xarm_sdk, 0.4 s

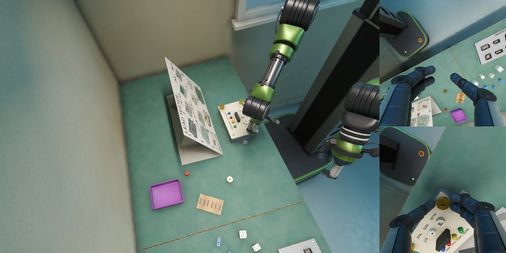R 416 38 63, 1 1 -100, 86 51 1, 27, tips 0 -23 145, 12 21 146, -12 21 146. L 389 330 268, 0 0 -100, 65 76 0, 29, tips 0 23 145, 12 -22 147, -12 -23 147. Base. Camera 810 422 926, -13 -51 -85, -92 38 -9
right.set_servo_cartesian([416.3, 37.8, 63.2, 179.4, -0.5, 120.6])
right.set_gripper_position(180)
right.move_thumb(0.0, -22.6, 145.3)
right.move_index(11.5, 21.2, 146.0)
right.move_middle(-11.5, 21.2, 146.1)
left.set_servo_cartesian([388.7, 330.3, 268.1, 179.7, 0.0, 139.3])
left.set_gripper_position(193)
left.move_thumb(0.0, 23.3, 145.3)
left.move_index(11.5, -22.3, 147.0)
left.move_middle(-11.5, -22.5, 146.8)
base.move(0.0, 0.0, 0.0)

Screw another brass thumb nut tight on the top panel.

right.set_servo_cartesian([414.8, 37.9, 65.0, 179.9, 0.4, 178.9])
right.set_gripper_position(183)
right.move_thumb(0.0, -22.5, 145.4)
right.move_index(11.5, 20.8, 145.9)
right.move_middle(-11.5, 21.3, 146.8)
left.set_servo_cartesian([387.4, 330.9, 268.5, 179.7, 0.0, 139.3])
left.set_gripper_position(194)
left.move_thumb(0.0, 23.4, 145.3)
left.move_index(11.5, -22.4, 146.9)
left.move_middle(-11.5, -22.2, 146.7)
base.move(-0.6, 0.2, 0.0)
